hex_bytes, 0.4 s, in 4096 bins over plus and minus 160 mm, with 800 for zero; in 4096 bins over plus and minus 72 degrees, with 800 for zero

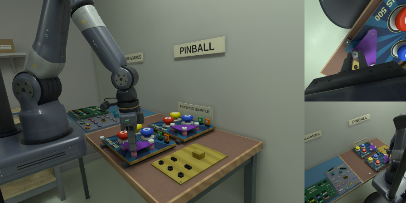R -87 260 564, -1 100 1, -2 -1 100, 19. Base. Camera 312, -2 21 98, 100 9 0

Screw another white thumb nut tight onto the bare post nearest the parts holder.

8097FB8017FE8004C4B16800800800
